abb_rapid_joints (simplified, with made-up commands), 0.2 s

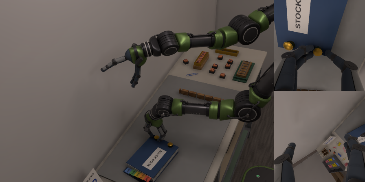R joints -48 65 37 -26 -21 -158, 717 422 481, 56 40 -73, -54 -49 -69, 126, tips 0 -75 145, 12 74 147, -12 74 146. L joints 13 18 71 13 -53 159, 628 328 66, -4 0 -100, 100 -7 -4, 30, tips 0 24 145, 12 -24 146, -12 -23 146. Torso joints 782. Base. Camera 97 1275 1243, 42 -65 -63, -88 -47 -10
T_ROB_R: MoveAbsJ [-47.7,64.9,37.5,-25.7,-20.8,-158.2], v10, fine, tool0;
T_ROB_R: g_MoveTo 126.1;
T_ROB_R: Set_thumb [0.0,-75.0,145.4];
T_ROB_R: Set_index [11.5,73.7,146.5];
T_ROB_R: Set_middle [-11.5,74.3,146.5];
T_ROB_L: MoveAbsJ [13.0,18.2,70.6,13.2,-52.6,158.5], v10, fine, tool0;
T_ROB_L: g_MoveTo 30.4;
T_ROB_L: Set_thumb [0.0,24.1,145.0];
T_ROB_L: Set_index [11.5,-23.6,146.4];
T_ROB_L: Set_middle [-11.5,-23.1,146.5];
Set_torso [781.8];
Set_base [0.0,0.0,0.0];

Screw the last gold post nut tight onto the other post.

T_ROB_R: MoveAbsJ [-47.7,65.0,37.4,-25.7,-20.8,-158.2], v10, fine, tool0;
T_ROB_R: Set_thumb [0.0,-74.8,145.3];
T_ROB_R: Set_index [11.5,74.0,146.4];
T_ROB_L: MoveAbsJ [12.9,18.6,69.8,13.2,-52.2,158.5], v20, fine, tool0;
T_ROB_L: g_MoveTo 15.7;
T_ROB_L: Set_thumb [0.0,16.7,145.0];
T_ROB_L: Set_index [11.5,-15.6,146.4];
T_ROB_L: Set_middle [-11.5,-18.2,146.5];
Set_base [0.1,0.0,0.0];
